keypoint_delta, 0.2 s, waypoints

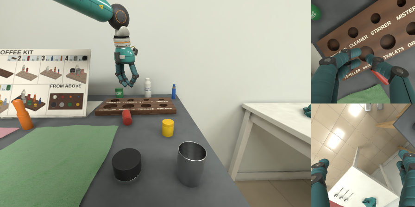R 341 -132 -34, 0 100 0, -70 0 72, 126, tips 0 -75 146, 12 74 147, -12 74 147. L -118 104 529, 2 98 21, 86 9 -50, 8, tips 0 13 145, 12 -12 147, -12 -12 147. Base. Head 46 21. Camera 1080, 0 35 94, 100 0 0

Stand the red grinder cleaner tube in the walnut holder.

R500500500 L502502489499501497496497511t500503500i500496500m500496500 B500500500
